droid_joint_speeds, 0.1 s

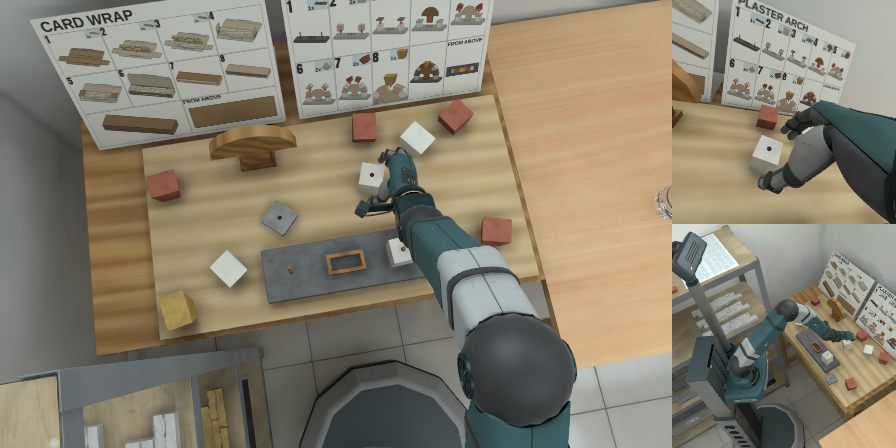R joints -28 48 105 -15 32, 588 317 117, -1 36 -93, 100 5 1, 71, tips 15 4 125, 21 90 126, 4 90 126. Torso joints 738. Base. Camera 270 297 1087, 21 7 -98, 35 -94 1

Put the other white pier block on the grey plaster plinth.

[0.00, 0.24, -0.30, 0.04, 0.20, 0.25, 0.000, 0.000, 0.000, 0.000, 0.000, 0.000, 0.000, 0.000, 0.000, 0.000, 0.000, 0.000, 0.00]
